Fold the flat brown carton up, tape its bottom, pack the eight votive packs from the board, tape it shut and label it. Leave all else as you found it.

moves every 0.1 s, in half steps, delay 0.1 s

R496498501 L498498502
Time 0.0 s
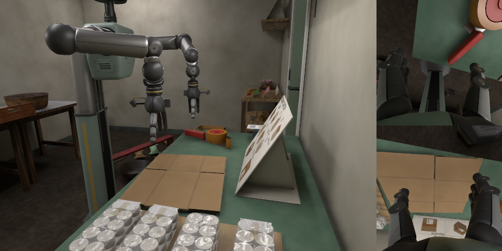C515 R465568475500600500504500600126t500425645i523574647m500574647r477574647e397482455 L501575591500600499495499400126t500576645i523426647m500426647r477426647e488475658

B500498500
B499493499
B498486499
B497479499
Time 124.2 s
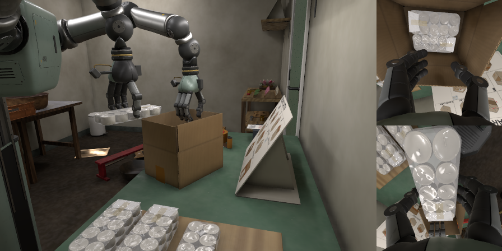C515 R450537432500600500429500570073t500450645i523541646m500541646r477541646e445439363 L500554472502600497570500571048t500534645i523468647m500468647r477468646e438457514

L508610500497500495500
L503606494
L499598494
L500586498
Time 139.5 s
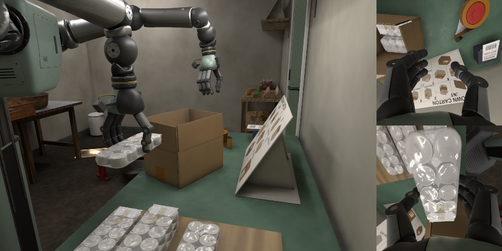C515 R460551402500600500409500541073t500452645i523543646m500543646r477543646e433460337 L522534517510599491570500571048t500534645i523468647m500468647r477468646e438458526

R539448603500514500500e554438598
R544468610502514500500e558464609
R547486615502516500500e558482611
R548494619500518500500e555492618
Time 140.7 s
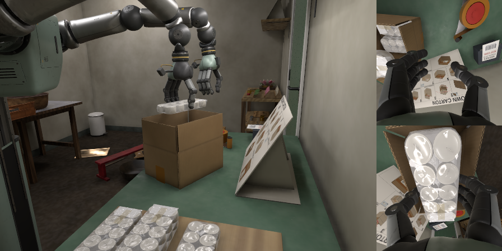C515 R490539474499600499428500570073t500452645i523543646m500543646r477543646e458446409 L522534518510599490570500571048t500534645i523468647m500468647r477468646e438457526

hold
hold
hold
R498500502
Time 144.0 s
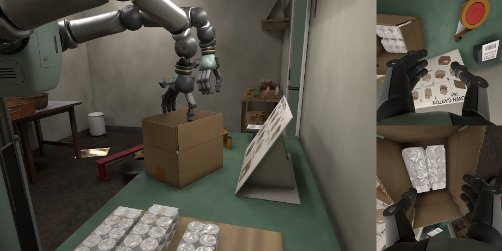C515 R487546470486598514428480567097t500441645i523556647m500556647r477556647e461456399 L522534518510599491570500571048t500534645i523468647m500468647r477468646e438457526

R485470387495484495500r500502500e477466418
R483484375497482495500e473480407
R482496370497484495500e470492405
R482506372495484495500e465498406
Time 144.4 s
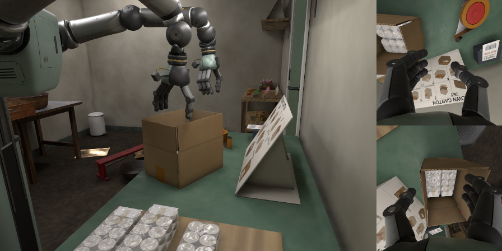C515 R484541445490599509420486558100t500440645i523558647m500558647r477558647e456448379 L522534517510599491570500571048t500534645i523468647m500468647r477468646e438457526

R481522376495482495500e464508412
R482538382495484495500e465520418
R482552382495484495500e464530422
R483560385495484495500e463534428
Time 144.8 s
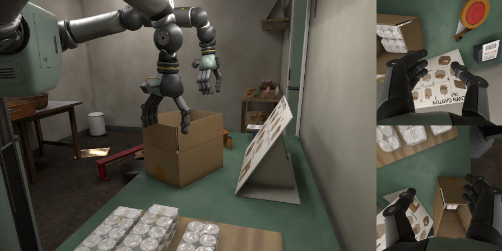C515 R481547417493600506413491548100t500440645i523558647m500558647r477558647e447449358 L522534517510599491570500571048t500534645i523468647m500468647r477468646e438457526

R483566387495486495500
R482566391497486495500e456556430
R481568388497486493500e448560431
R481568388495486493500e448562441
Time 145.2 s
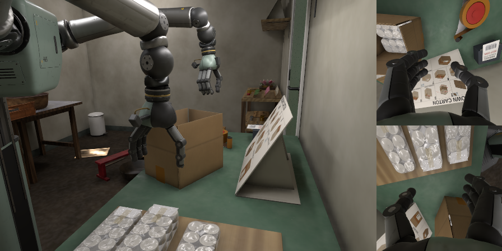C515 R477562392496600503407495538100t500440645i523558647m500558647r477558647e437459341 L522534517510599491570500571048t500534645i523468647m500468647r477468646e438458526

R481568388495484495500e442564442
R483562397495486495500e444556453
R490536437497492495500
R496510479
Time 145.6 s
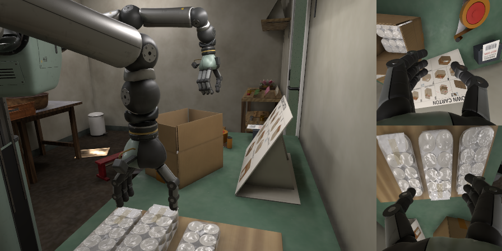C515 R474576369499600500404499528100t500440645i523558647m500558647r477558647e423473328 L522534517510599491570500571048t500534645i523468647m500468647r477468646e438458526

hold
hold
hold
hold
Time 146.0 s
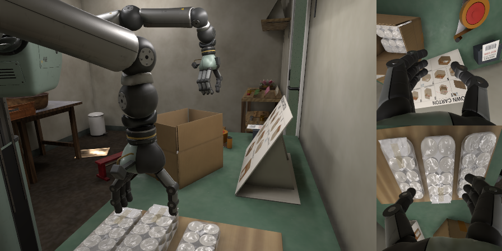C515 R474577368500600500404500527100t500440645i523558647m500558647r477558647e421474327 L522534517510599491570500571048t500534645i523468647m500468647r477468646e438458526

R496496501
hold
hold
hold
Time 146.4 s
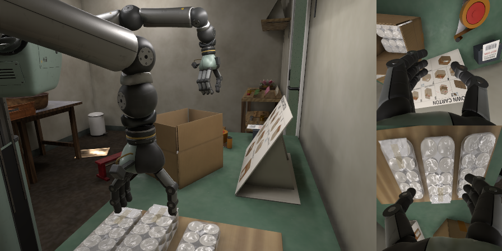C515 R474577368500600500404500527100t500440645i523558647m500558647r477558647e421474327 L522534517510599491570500571048t500534645i523468647m500468647r477468646e438458526

R498526502500502500500t500504500i500497500m500497500r500497500
R498554500500504500500t500508500i500493500m500493500r500494500e520524510
R498564500t500511500i500490500m500490500r500490500e520532512
R498560500500502500500t500510500i500489500m500489500r500489500e518528514
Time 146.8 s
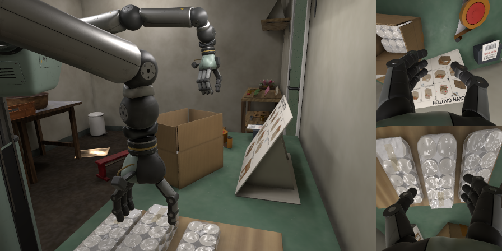C515 R474584368500600500404500529092t500444645i523554647m500554647r477555647e423476328 L522533517510599491570500571048t500534645i523468647m500468647r477468646e438457526

R498544500i500489500m500489500r500488500
R498526502t500505500i500490500m500490500r500490500
R498512502t500502500i500502500m500501500r500502500
Rt500504500i500498500m500498500r500498500
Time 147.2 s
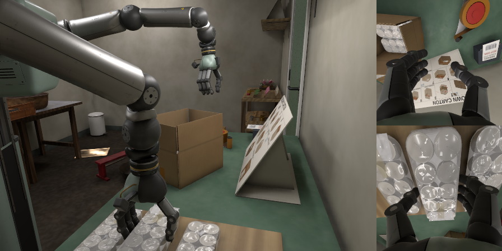C515 R474593368499600500404499529076t500450645i523544647m500544647r477544647e426480329 L522534517510599491570500571048t500534645i523468647m500468647r477468646e438458526

Rt500516500i500492500m500492500r500492500
Rt500524498i500485499m500486499r500485499
hold
Rt500527496i500482498m500483498r500482498
Rm500483498
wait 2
R499460506
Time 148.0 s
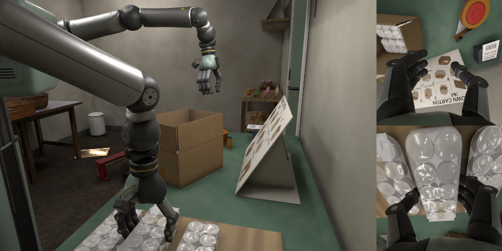C515 R474594368500600500404500529073t500452645i523543647m500543647r477543647e426481329 L522534517510599491570500571048t500534645i523468647m500468647r477468646e438458526

R500422512500502500500
R501402527500504498500
R502396543500506500500
R507390560500508500500
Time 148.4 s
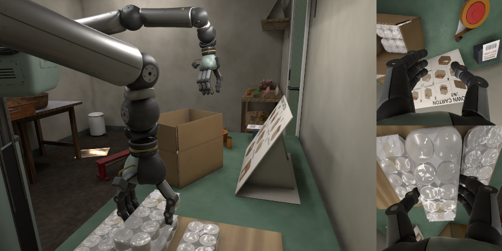C515 R475581371501600500405500531073t500452645i523543647m500543647r477543647e423477327 L522534517510599491570500571048t500534645i523468647m500468647r477468646e438458526

R510392575500508500500e539450530
R510392583500508502500e551428544
R510392585500510502500e550410557
R511402592500512500500e547406564
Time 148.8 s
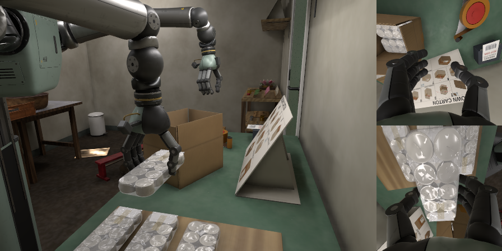C515 R477558385501600500407500537073t500452645i523543647m500543647r477543647e429467333 L522534517510599491570500571048t500534645i523468647m500468647r477468646e438458526

R512416598500512500500e547418572
R512442608500514500500e555442584
R516464619500514500500e557450596
R517482625502514500500e556456609
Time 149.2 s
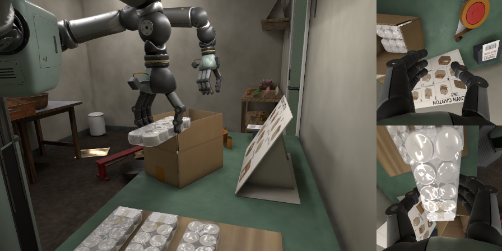C515 R480540406501600499411501546073t500452645i523543647m500543647r477543647e440450348 L522534517510599491570500571048t500534645i523468647m500468647r477468646e438458526

R518492630502516500500e555474615
R517498634500518500500e554492620
R515500633500516500500e546502621
R513498633502516498500e536506621
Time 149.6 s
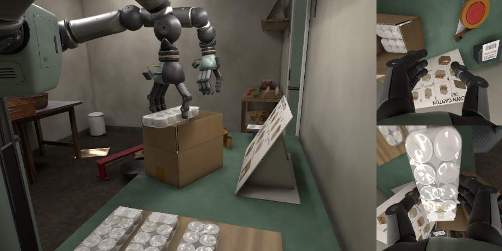C515 R484539434500600499418501557073t500452645i523543647m500543647r477543647e452443372 L522534517510599491570500571048t500534645i523468647m500468647r477468646e438458526

R515498633502516498500e527510625
R517498634502516498500e519514632
R515498625500516498500e508516626
R506498576500510500500
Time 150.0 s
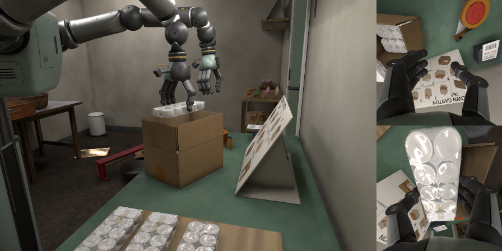C515 R489539464500600500425500566073t500452645i523543647m500543647r477543647e458445400 L522534517510599491570500571048t500534645i523468647m500468647r477468646e438457526

hold
R499496496502500498500
hold
R499504494499500496500
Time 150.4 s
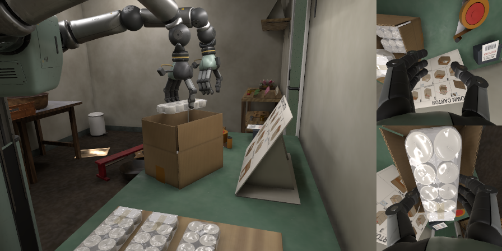C515 R490539474500600499428500570073t500452645i523543647m500543647r477543647e458446409 L522534518510599490570500571048t500534645i523468647m500468647r477468646e438457526

R503548493487500485500
R510596490474498475500
R512618488475498473500
R513614486480500478500e504564562
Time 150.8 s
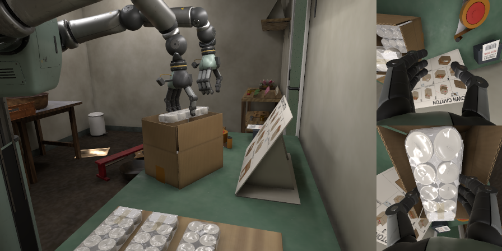C515 R491550472510599490429514569073t500452645i523543647m500543647r477543647e459451415 L522534517510599491570500571048t500534645i523468647m500468647r477468646e438457526

R509610483487500485500e505570550
R509600483e506570532
R509590485499500496500e504562521
R508570489
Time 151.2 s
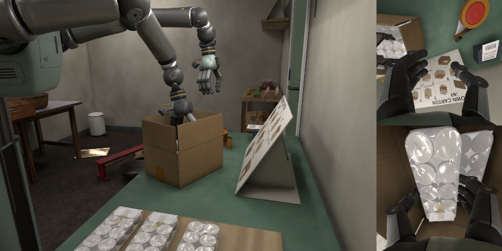C515 R495575469520596480431528567073t500452645i523543647m500543647r477543647e460465425 L522534518510599491570500571048t500534645i523468647m500468647r477468646e438457526

R501540494
hold
hold
hold
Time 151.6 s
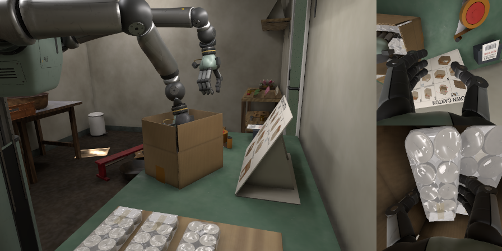C515 R496585468521596480431529566073t500452645i523543647m500543647r477543647e461471426 L522534517510599491570500571048t500534645i523468647m500468647r477468646e438457526

hold
hold
R498498498
hold
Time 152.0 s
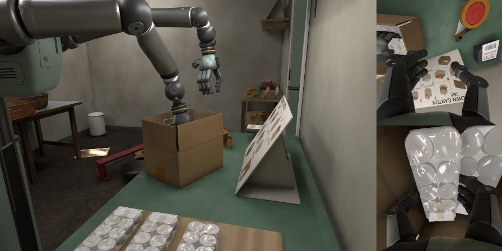C515 R496585468521596480431529566073t500452645i523543647m500543647r477543647e461471426 L522534517510599491570500571048t500534645i523468647m500468647r477468646e438457526

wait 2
R496498499t500514499i500492500m500492500r500492500
R496498501t500501500i500500501m500500501r500500501
R493498503t500499500i500501500m500501500r500501500
hold
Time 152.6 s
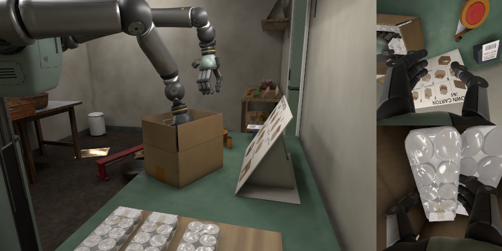C515 R496585468521596480431529567074t500452645i523544647m500544647r477544647e461471426 L522534517510599491570500571048t500534645i523468647m500468647r477468646e438457526

Rt500499500i500500499m500500499r500500499
Ri500501500m500501500r500501500
Rt500496500i500507500m500507500r500506500
Ri500507500m500507500r500507500
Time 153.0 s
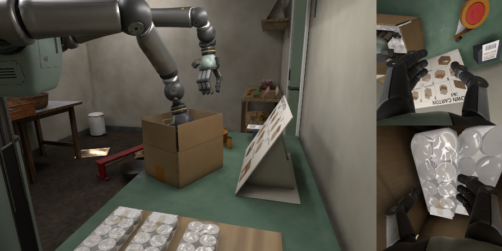C515 R495585468521596480431529567076t500450645i523544647m500544646r477545647e461471426 L522534517510599491570500571048t500534645i523468647m500468647r477468646e438457526

R498498500t500497500
Rt500504500i500499500m500498500r500499500
R501498496t500508500i500496500m500495500r500496500
R503498493498500502500
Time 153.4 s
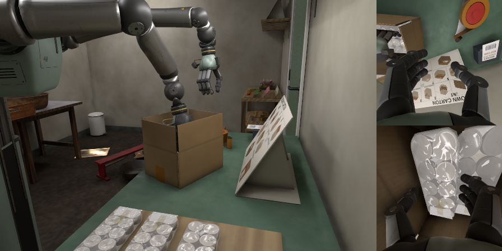C515 R495585468521596480431529566085t500448645i523550647m500550647r477550647e461471427 L522534517510599491570500571048t500534645i523468647m500468647r477468646e438457526

R506500491t500504500i500496500m500495500r500496500
R503500493t500501500i500495500m500499500r500495500
R503500493
Rt500501500m500501500r500496500
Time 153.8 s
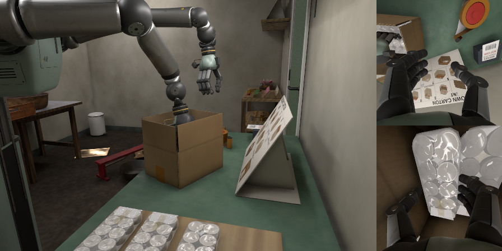C515 R497585467520596479431529566073t500454645i523545647m500546647r477546647e461472426 L522534518510599491570500571048t500534645i523468647m500468647r477468646e438457526

Rt500502500i500498500r500501500
Ri500498500m500497500r500498500
Rt500510499i500494500m500493500r500494500
Rt500515498i500491499m500490499r500490499
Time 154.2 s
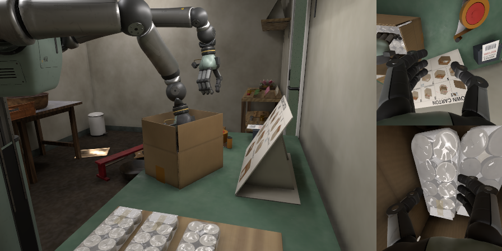C515 R497585467521595479431530566071t500456645i523543647m500545647r477544647e461472426 L522534518510599491570500571048t500534645i523468647m500468647r477468646e438457526

Rt500511498i500493499m500493499r500493499
Rt500494500i500503500m500502500r500502500
hold
R493468503502498500500t500493501i500502501m500501501r500502501
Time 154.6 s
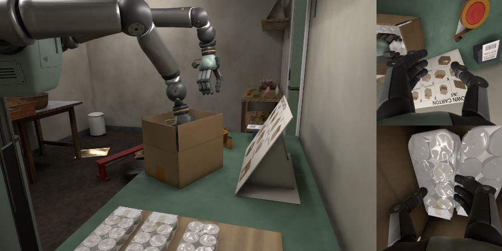C515 R497586466521596479431529566057t500464644i523539646m500539646r477539646e461472426 L522534517510599491570500571048t500534645i523468647m500468647r477468646e438457526

R486416511t500493500i500502500m500502500r500503500
R481380517504500503500t500492500i500505500m500505500r500505500
R479370514505500507500t500490500i500509500m500509500r500509500e490422478
R485376503506500509500t500489500i500511500m500511500r500511500e488424469
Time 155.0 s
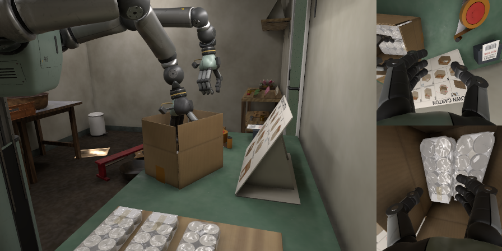C515 R494567469520596481430527566070t500455645i523543647m500543647r477544647e460462423 L522534517510599491570500571048t500534645i523468647m500468647r477468646e438457526

R490390490506498509500t500488500i500512500m500512500r500511500e487432461
R494408466506496509500t500489500i500510500m500510500r500510500
R500434437505492507500
R504458407505488507500
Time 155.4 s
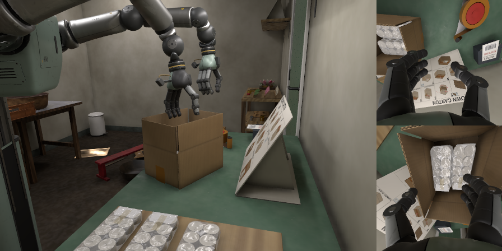C515 R493545465514598486427520565096t500443645i523557647m500556647r477556647e458446413 L522534518510599490570500571048t500534645i523468647m500468647r477468646e438457526

R506476385505486507500
R506488373503486507500
R507494369503484507500e479496388
R508498375503484507500e473498399
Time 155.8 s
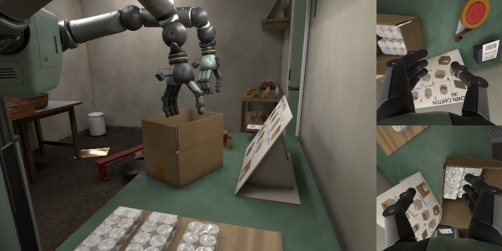C515 R494540439511599491419514558100t500440645i523558647m500558647r477558647e455442388 L522534517510599491570500571048t500534645i523468647m500468647r477468646e438457526

R508504375501484504500
R507520381501484504500
R506540385501486504500
R504556393501488504500e481552429
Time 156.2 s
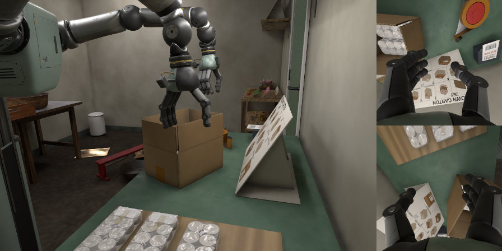C515 R496544412508600494412509547100t500440645i523558647m500558647r477558647e448444364 L522534517510599491570500571048t500534645i523468647m500468647r477468646e438457526

R504568395501488504500e484562436
R506574397501486504500e483568442
R506576397501486504500e483572450
R505576399501488504500e482566458
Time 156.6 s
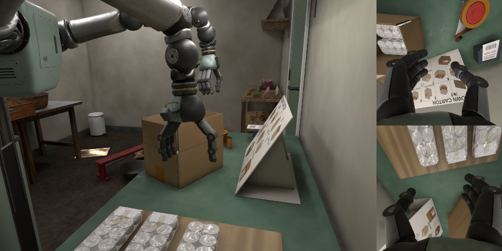C515 R498559389504600497408505538100t500440645i523558647m500558647r477558647e443456349 L522534517510599491570500571048t500534645i523468647m500468647r477468646e438457526

R504576397501488504500e479564461
R505574399502486502500e481558470
R504576397502486502500e488554479
R503556421502490502500
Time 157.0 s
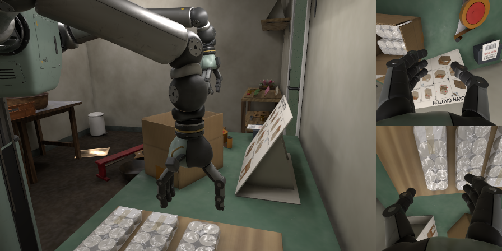C515 R499577366501600499404501529100t500440645i523558647m500558647r477558647e438470340 L522534517510599491570500571048t500534645i523468647m500468647r477468646e438458526

R499526463
R499504496
hold
hold
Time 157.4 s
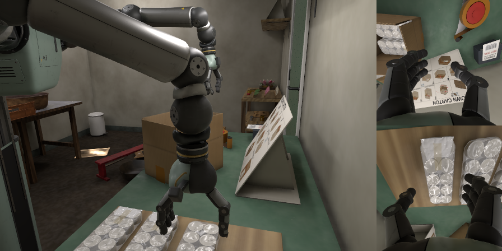C515 R500582359500600500403500526100t500440645i523558647m500558647r477558647e437475338 L522534517510599491570500571048t500534645i523468647m500468647r477468646e438457527

hold
hold
R497496504
hold
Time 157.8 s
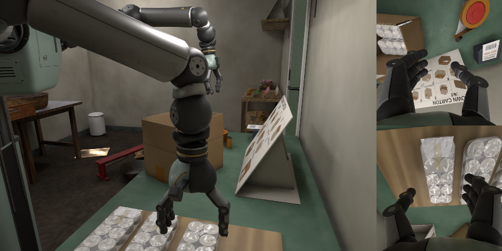C515 R500582359500600500403500526100t500440645i523558647m500558647r477558647e437475338 L522534517510599491570500571048t500534645i523468647m500468647r477468646e438457527

hold
hold
R498526502500502500500t500506500i500498500m500497500r500498500
R498554500500504500500t500510500i500494500m500493500r500494500
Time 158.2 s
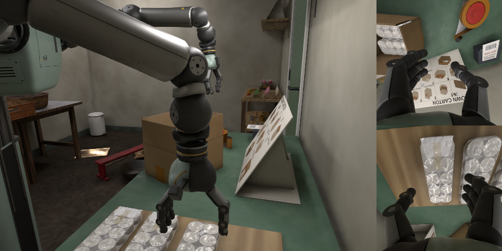C515 R500583359500600500404500526100t500440645i523558647m500558647r477558647e437475338 L522534517510599491570500571048t500534645i523468647m500468647r477468646e438457527

R496564499t500512500i500491500m500490500r500491500
R498558502t500509500i500489500m500489500r500489500
R498544502t500506500i500489500m500489500r500489500
R496528501t500504500i500489500m500495500r500489500
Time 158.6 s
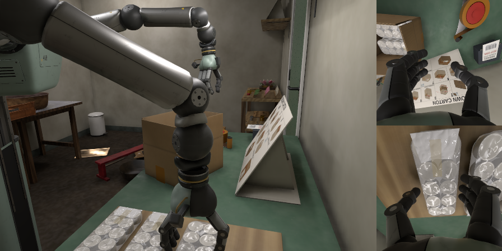C515 R500597359499600500404499528078t500451645i523548647m500547647r477548647e440481342 L522534517510599491570500571048t500534645i523468647m500468647r477468646e438457527

R496512501t500498500i500496500m500501500r500496500
R498502500t500500501i500500499m500498500r500500499
Rt500512500i500495500m500492500r500495500
Rt500524498i500490499m500486499r500490499
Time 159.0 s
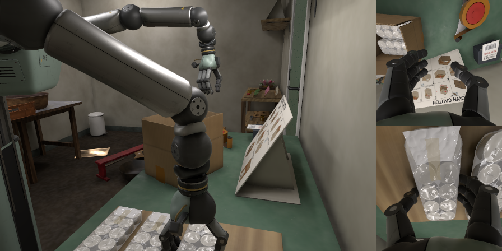C515 R500599359500600500404500528077t500450645i523545647m500545647r477545647e441483342 L522534517510599491570500571048t500534645i523468647m500468647r477468646e438457527

Rt500525497i500488499r500488499
R498498502t500527496i500484499m500482498r500484499
Ri500483499r500483499
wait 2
R497460504500502498500
R498422510
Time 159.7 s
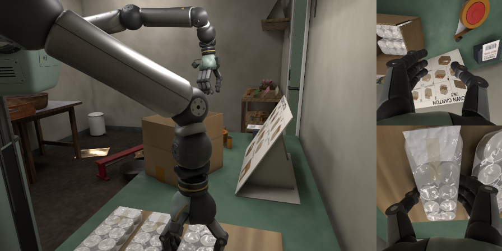C515 R499599359500600500404500528073t500452645i523543647m500543647r477543647e441483343 L522534517510599491570500571048t500534645i523468647m500468647r477468646e438457527

R495402526500504500500
R492396539500506500500e496456497 Le502510490
R493394556500506500500
R493392568500508502500
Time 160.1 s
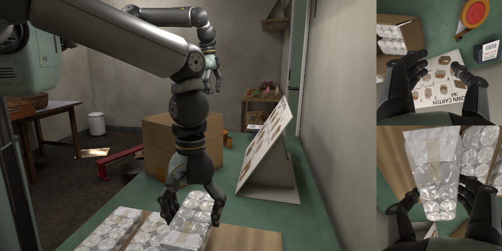C515 R499578365501600500405501531073t500452645i523543647m500543647r477543647e437474338 L522534517510599491570500571048t500534645i523468647m500468647r477468646e438457527

R493390578500508502500
R492390582500508500500e519450528
R492394584500510500500e519432536
R490398586500510500500e523428547
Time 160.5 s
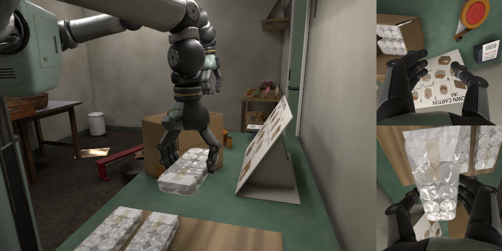C515 R498555381501600500407501537073t500452645i523543647m500543647r477543647e438465341 L522534517510599491570500571048t500534645i523468647m500468647r477468646e438457526

R490418596500512502500e526432556
R488442604502512502500e532444565
R488464616502512500500e537464570
R488482626500514500500e541470583
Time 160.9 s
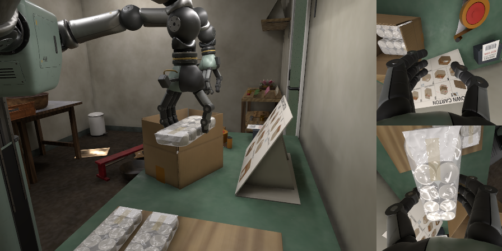C515 R496539402500600500411500546073t500452645i523543647m500543647r477543647e443451351 L522534517510599491570500571048t500534645i523468647m500468647r477468646e438457526

R485494630500516500500e543474596
R486494634500516500500e540484597
R484496633502516500500e540496601
R485498632502516500500e535504603
